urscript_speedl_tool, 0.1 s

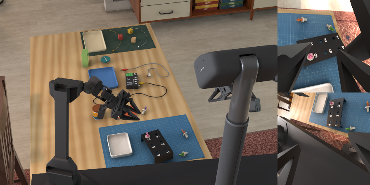R 269 980 1166, -68 72 12, 60 46 65, 66. L -24 1141 1263, 78 61 -12, -14 -2 -99, 36. Camera 2050, -1 63 78, 100 1 0

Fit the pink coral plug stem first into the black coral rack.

speedl(in_tool([0.000, 0.000, 0.000, 0.00, 0.00, 0.00]), a=5) # right
rq_move(0) # right
speedl(in_tool([-0.055, -0.101, 0.146, -0.70, -0.03, 0.46]), a=5) # left
rq_move(116) # left
